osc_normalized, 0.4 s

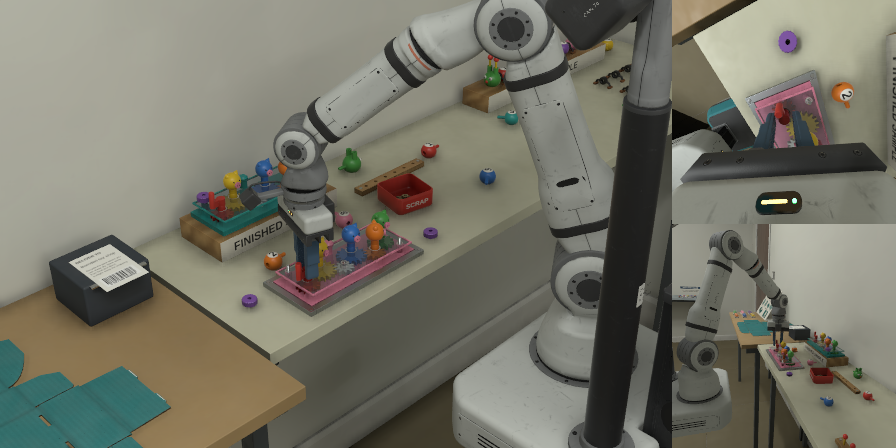R 433 254 53, 0 0 -100, 96 -29 0, 24. Camera -601 1118 945, 64 -57 -52, -68 -73 -3

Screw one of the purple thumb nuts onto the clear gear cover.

[0.000, 0.002, 0.062, -0.004, 0.012, -0.027, 0.57]
